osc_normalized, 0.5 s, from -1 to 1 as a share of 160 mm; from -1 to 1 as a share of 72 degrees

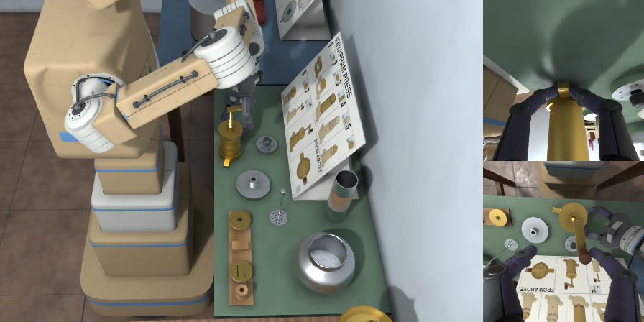R 343 -32 221, 0 0 -100, 0 100 0, 78, tips 0 -48 146, 0 47 147. L 320 43 15, -14 -50 -86, 96 -28 0, 13, tips 0 16 145, 0 -14 145. Base. Camera 278 -942 1219, 4 59 -80, 100 -3 3

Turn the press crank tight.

[-0.119, -0.387, -0.005, 0.000, 0.000, 0.000, -0.24, 0.000, 0.000, 0.000, 0.000, -0.002, -0.006, 0.001, -0.004, 0.000, 0.000, 0.000, 0.000, 1.00, 0.000, 0.000, 0.000, 0.000, 0.000, 0.000, 0.000, 0.000, 0.000]
